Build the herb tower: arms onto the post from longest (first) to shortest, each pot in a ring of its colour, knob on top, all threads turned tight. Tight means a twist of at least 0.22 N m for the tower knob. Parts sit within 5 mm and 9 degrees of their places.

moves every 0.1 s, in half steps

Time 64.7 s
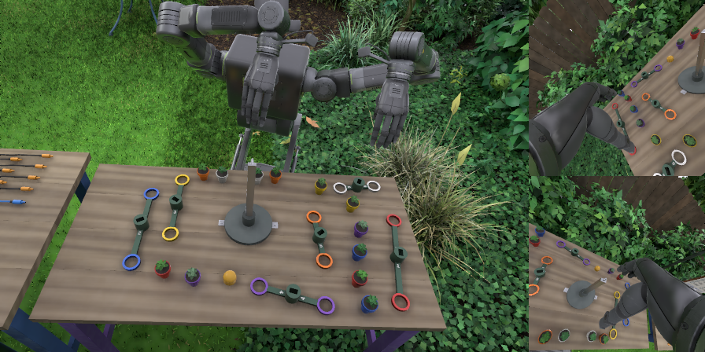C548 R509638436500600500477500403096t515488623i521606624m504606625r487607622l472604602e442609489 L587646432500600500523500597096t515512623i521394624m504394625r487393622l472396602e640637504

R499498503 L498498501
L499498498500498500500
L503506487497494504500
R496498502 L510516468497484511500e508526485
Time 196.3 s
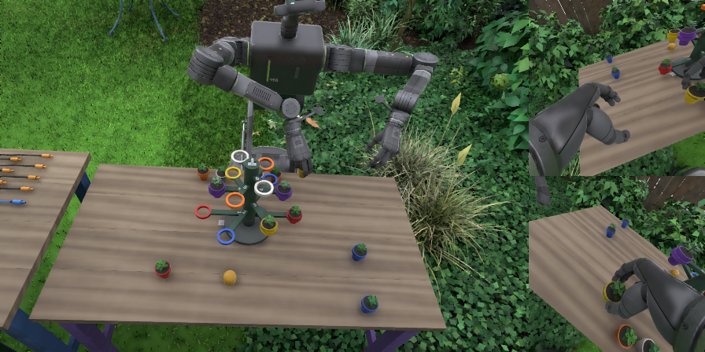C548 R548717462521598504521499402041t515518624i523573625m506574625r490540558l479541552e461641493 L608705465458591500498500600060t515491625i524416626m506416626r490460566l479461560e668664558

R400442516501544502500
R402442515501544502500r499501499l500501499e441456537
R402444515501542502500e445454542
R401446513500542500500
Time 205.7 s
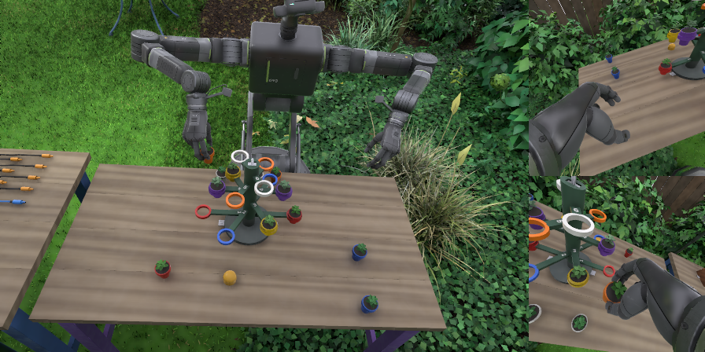C548 R466693451521598497484500401040t515518624i524572625m506574625r490541557l479540552e403651535 L608705465458591500498500600060t515491625i524416626m506416626r490460566l479461560e668665557

R528396445r500502499l500501499
R528400441
R532400436
R538408429e565446442
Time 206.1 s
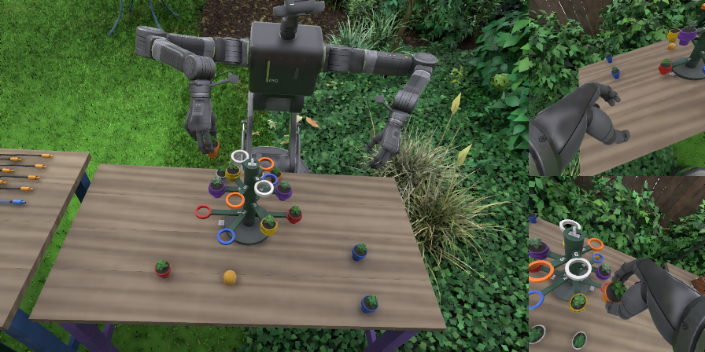C548 R472674439521598497484500401040t515518624i524572625m506574625r490542556l478541551e412642525 L608705465458591500498500600060t515491625i524416626m506416626r490460566l479461560e668665557

R543420422
R550448414
R553482407
R554512400
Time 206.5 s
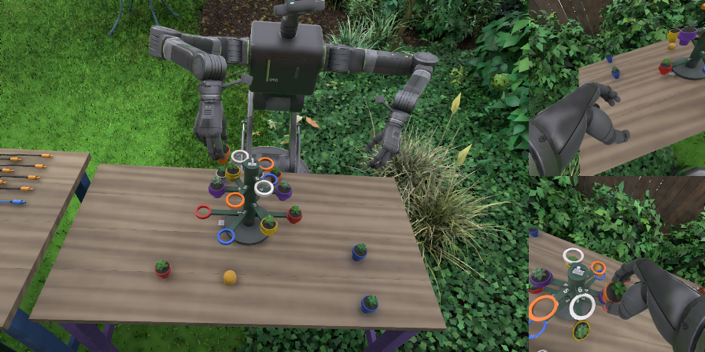C548 R482666422521598498484501401040t515518624i524572625m506574625r490542556l478541551e427635512 L608705465458591500498500600060t515491625i524416626m506416626r490460566l479461560e668664558

R550528400
R541538405
R532536414
R521530431
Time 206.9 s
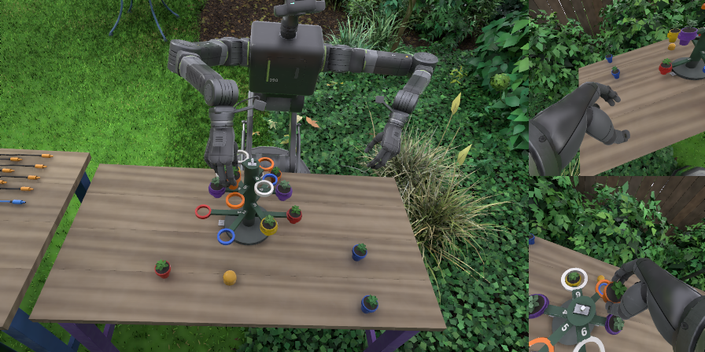C548 R490673404521598498484501401040t515518624i524572625m506574625r490542556l478541551e444639499 L608705465458591500498500600060t515491625i524416626m506416626r490460566l479461560e668664558

R515522450
R504512473
hold
hold
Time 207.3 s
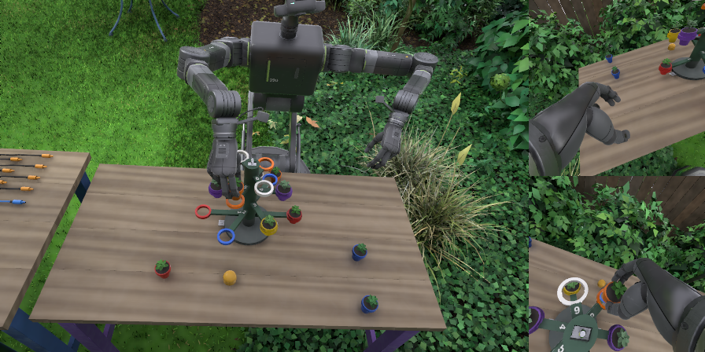C548 R492675398521598497484500401040t515518624i524572625m506574625r490542556l478541551e452642495 L608705465458591500498500600060t515491625i524416626m506416626r490460566l479461560e668665558

hold
hold
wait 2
R496496502
hold
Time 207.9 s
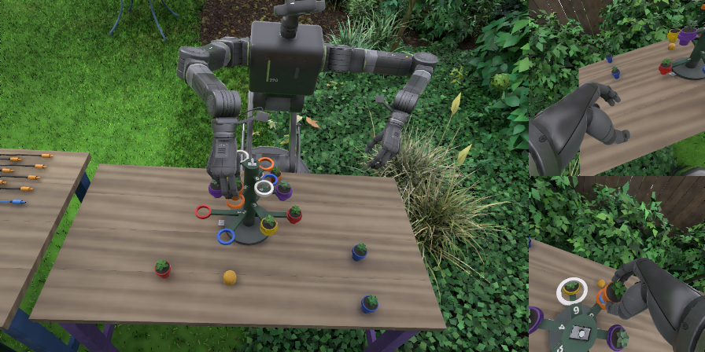C548 R491675398521598497484500401040t515518624i524572625m506574625r490542556l478541551e452642495 L608705465458591500498500600060t515491625i524416626m506416626r490460566l479461560e668664558

hold
hold
R499512503501500502500
R501528502500500504500
R501542502
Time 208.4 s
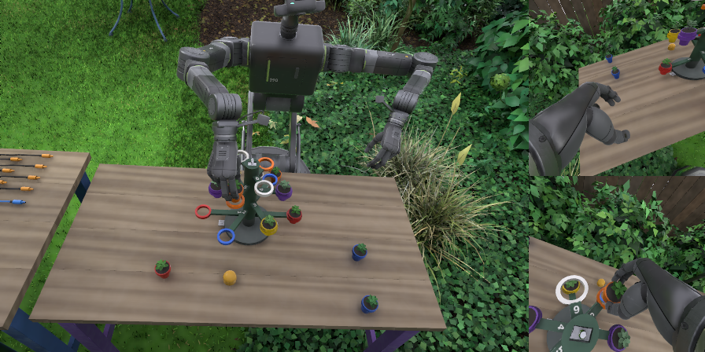C548 R492679398519598497484500401040t515518624i524572625m506574625r490542556l478541551e452643495 L608705465458591500498500600060t515491625i524416626m506416626r490460566l479461560e668664558

R498544501
R496536502
R497526504
R497512504
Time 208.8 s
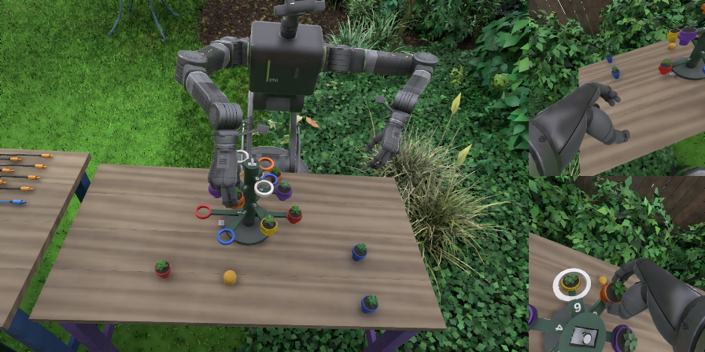C548 R492685398519598497484500401040t515518624i524572625m506574625r490542556l478541551e450646495 L608705465458591500498500600060t515491625i524416626m506416626r490460566l479461560e668664558

hold
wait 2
R498498501t500506500i500498500m500496499
R498500501t500499500i500499500m500499500
Ri500501500m500501500
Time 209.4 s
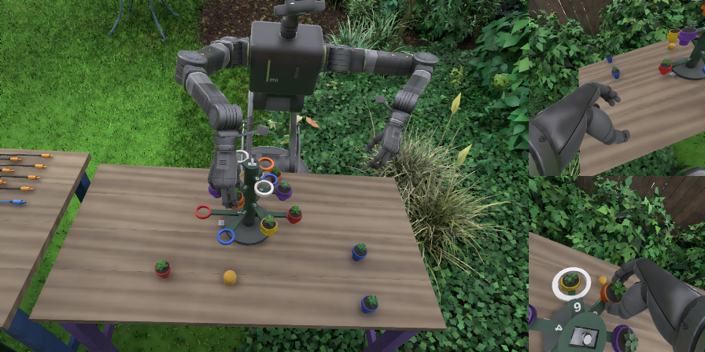C548 R492686398519598497484500401042t515516625i524572625m506574625r490542556l478541551e450646494 L608705465458591500498500600060t515491625i524416626m506416626r490460566l479461560e668664558

Rt500499500i500502500m500502500
Rt500499500i500503500m500503500
Rt500498500i500503500m500503500
Rt500493500i500509500m500508500r500500503l500500502
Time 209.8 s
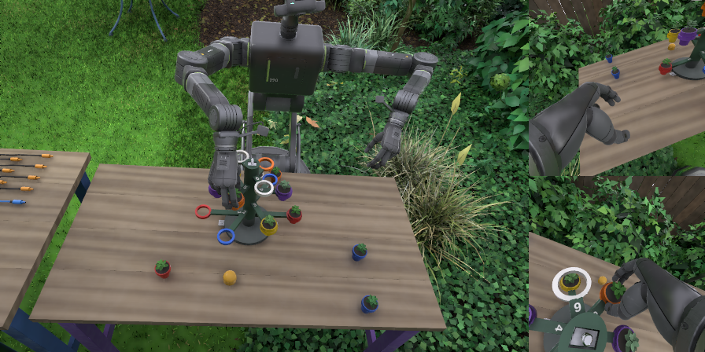C548 R492686398519598497484500401046t515515624i524575625m506576625r490542556l478541551e450646494 L608705465458591500498500600060t515491625i524416626m506416626r490460566l479461560e668664558

Rt500495500r500499504l500499503
Ri500506500m500505500r500497504l501497504
Rr500499505l501499505
R497486504r500500504l500500504
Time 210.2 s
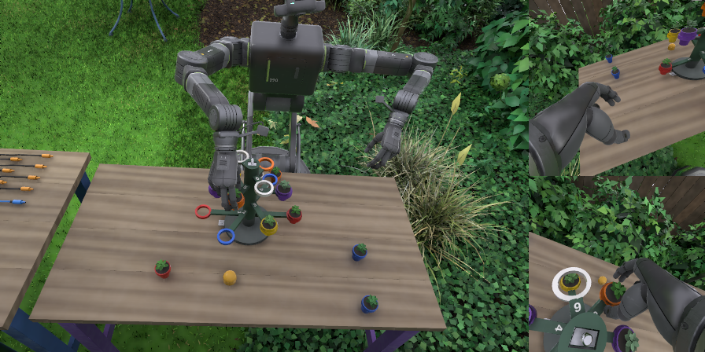C548 R492686398519598497484500401059t515510624i524584625m507584625r490540561l479539556e450646494 L608705465458591500498500600060t515491625i524416626m506416626r490460566l479461560e668664558

R497466504500498500500r500501503
R497436504500496500500r500500502l500500502
R496410506500492500500r500500502
R491414530500488500500
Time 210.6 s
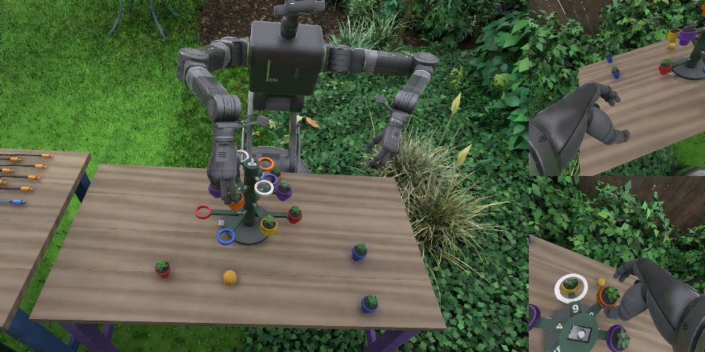C548 R491676398519598497486500401059t515509624i524584625m507584625r490541565l478539559e452643495 L608705465458591500498500600060t515491625i524416626m506416626r490460566l479461560e668664558

R477444568500486500500e436466537
R461484599500486500500e391478559
R453512614501484497500e375498571
R456532615501484497500e384516571
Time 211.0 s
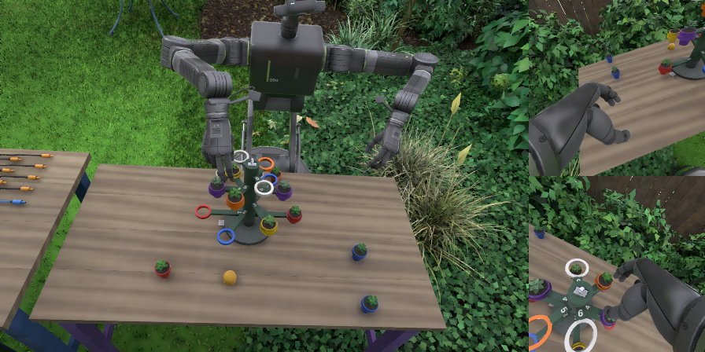C548 R486670414519598499496499400060t515509624i524584625m507584625r490541566l478539559e435638505 L608705465458591500498500600060t515491625i524416626m506416626r490460566l479461560e668665558

R459540613502482499500e399520570
R462546610502482499500
R462548610502482499500
R461552608502482499500
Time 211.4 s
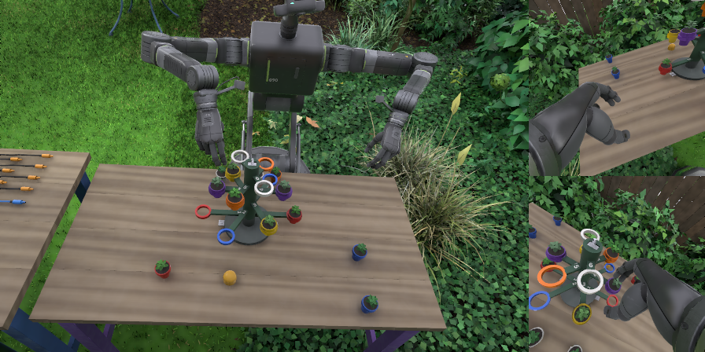C548 R479677432519598500506499400060t515509624i524584625m507584625r490541566l478539559e416643518 L608705465458591499498500600060t515491625i524416626m506416626r490460566l479461560e668664558

R461554608502482499500
R463558607502482499500
R467564602502482499500
R473572595502482499500
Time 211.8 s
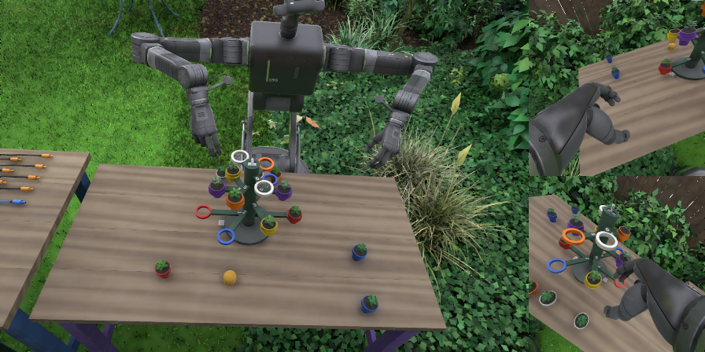C548 R472688452519598503517499401060t515509624i524584625m507584625r490541566l478539559e403653534 L608705465458591500498500600060t515491625i524416626m506416626r490460566l479461560e668664558

R480582587502482499500
R488592573502484499500
R501604558502484499500e482532543
R514604531502486499500
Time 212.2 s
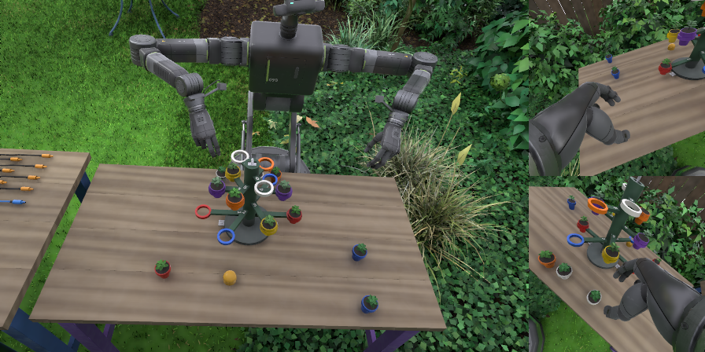C548 R468707469519598506529500404060t515509624i524584625m507584625r490541566l478539559e397662546 L608704465458591500498500600060t515491625i524416626m506416626r490460566l479461560e668664557

R526602507500488500500
R529584487500490500500
R527562482
R519536484
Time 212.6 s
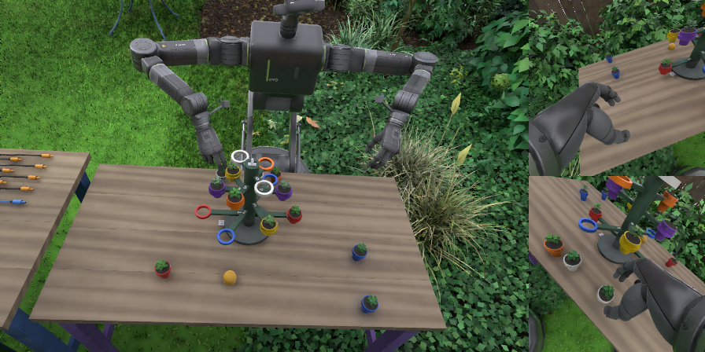C548 R473724468519598508536501407060t515509624i524584625m507584625r490541566l478539559e399664541 L608705465458591500498500600060t515491625i524416626m506416626r490460566l479461560e668664558

R510516493
hold
hold
hold
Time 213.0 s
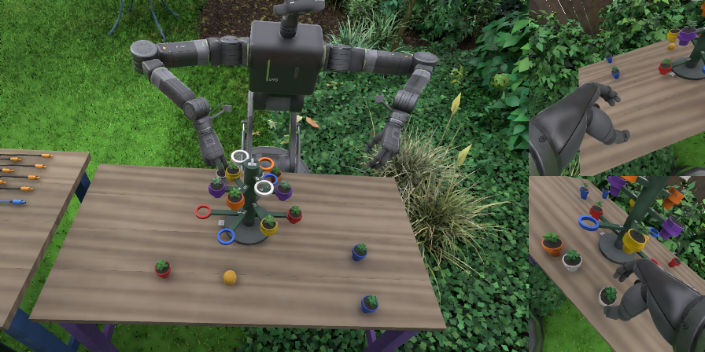C548 R475727467519598508536500407060t515509624i524584625m507584625r490541566l478539559e400664539 L608705465458591500498500600060t515491625i524416626m506416626r490460566l479461560e668664557

R498512501t500502500i500499500m500499500
R500528500t501507500i500497500m500497500r500500499l501500499
R501544502t500502500i500499500m500499500r500499500l501500500
R501546502t500506500i500497500m500497500r500500499l500500499
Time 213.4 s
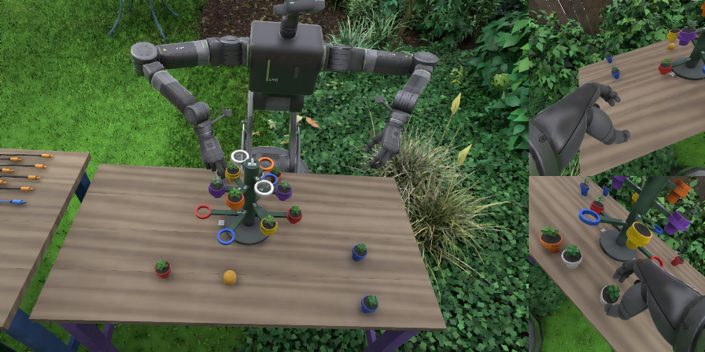C548 R475732467519598508536500407054t515513624i524582625m506582625r490540565l479539559e400666538 L608705465458591500498500600060t515491625i524416626m506416626r490460566l479461560e668664558

R499540503t500498500i500499500m500499500r500500501l500500501e503508492
R501528502499500498500i499500500e503502492
R501514502i500501500m500501500
hold
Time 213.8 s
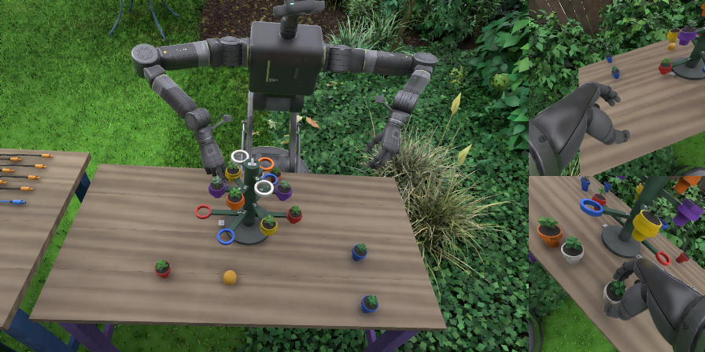C548 R475738467520598508536500407054t515512624i524581625m506582625r490540566l479539560e400667536 L608705465458591500498500600060t515491625i524416626m506416626r490460566l479461560e668665557

hold
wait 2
R498498501t500505500i500495500m500495500
R498500501
Rt500505500i500495500m500495500
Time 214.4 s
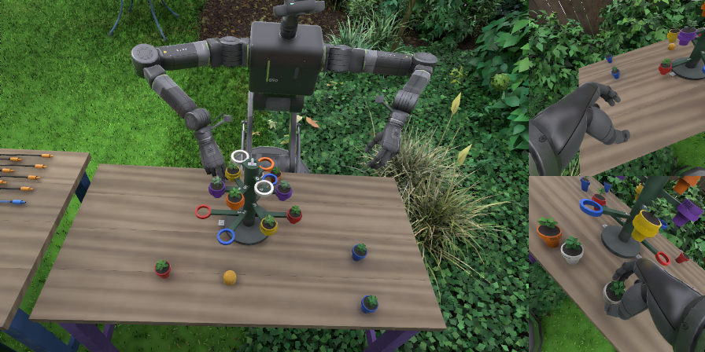C548 R475738467520598507536500407048t515515624i524578625m506578625r490540566l479539560e400667536 L608705465458591500498500600060t515491625i524416626m506416626r490460566l479461560e668665557

Rt500504500i500495500m500495500
Rt500504500i500495500m500495500
Rt500499500i500498500m500499500
Rt500504499m500499499r500500499l500500499
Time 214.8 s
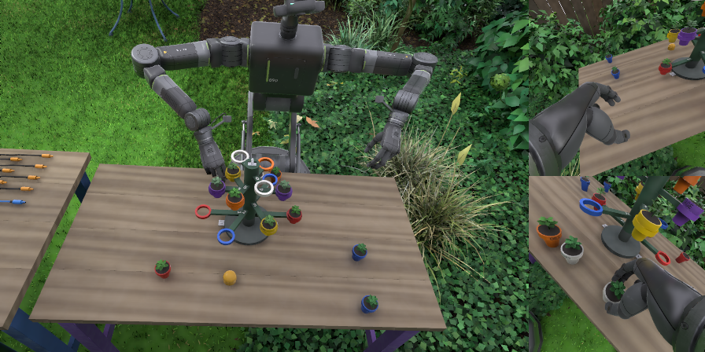C548 R475738467520598507536500407044t515516625i524574626m506575626r490540566l479539560e400667536 L608705465458591500498500600060t515491625i524416626m506416626r490460566l479461560e668665557

Rt500510499i499497500m500497499r500500497l500500497
Rt501513498i499495499m500495499
R501494502r500500497l501500497
R501478502500502500500t501512498i500493498m500493498r500500497
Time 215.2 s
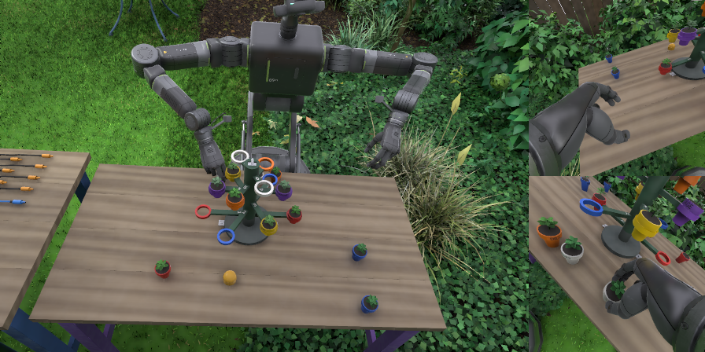C548 R475738467520598508536500407041t515519624i524574625m506575625r490540562l479539556e400667536 L608705465458591500498500600060t515491625i524416626m506416626r490460566l479461560e668665557

R500456500500504500500l501501498
R498428501500510500500i499493499r500500497l500500498
R498406501500516500500
R503392496500522500500r500500497l500500498
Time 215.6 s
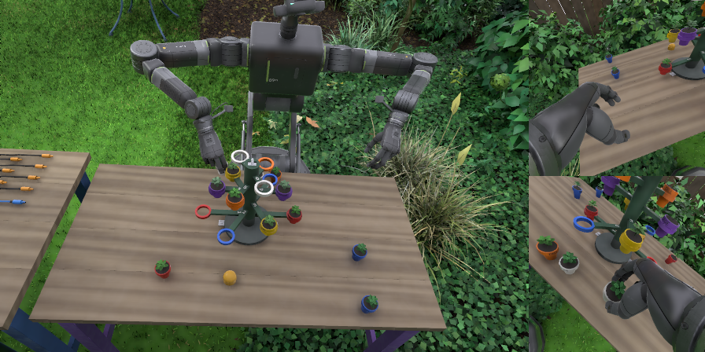C548 R475724467520598506528500404041t515518624i524574625m507574625r491540559l479539554e399664539 L608705465458591500498500600060t515491625i524416626m506416626r490460566l479461560e668665557

R506388490500524500500
R512384480500526500500e512456480
R515386472500528500500r499501498l500501498e519450468
R517388467500530500500e529446460
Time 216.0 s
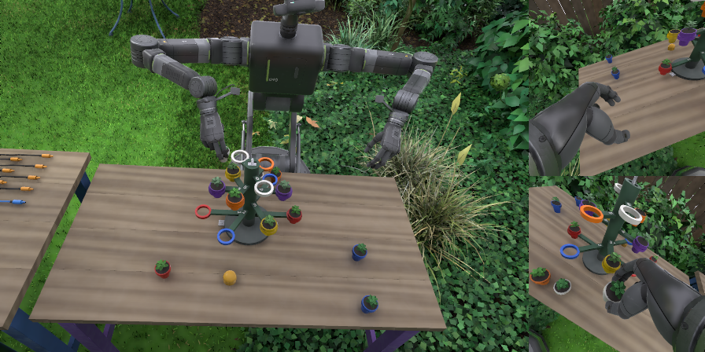C548 R477702462521598502511500401041t515518624i524574625m507574625r490541557l479540552e401657536 L608704465458591499498500600060t515491625i524416626m506416626r490460566l479461560e668664558

R518390466500530500500e531444459
R519388463500530500500r500502499l500501499
R520388460498530501500
R521394458501530502500
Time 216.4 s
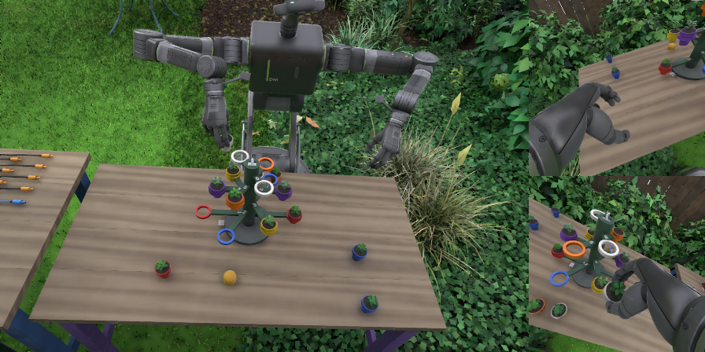C548 R481681455521598498491500400041t515518624i524574625m507574625r490543556l478542551e408646528 L608705465458591500498500600060t515491625i524416626m506416626r490460566l479461560e668664558

R525394453500528500500
R530402444500526500500e564438454
R535414437498526501500e575438453
R539444431498524501500
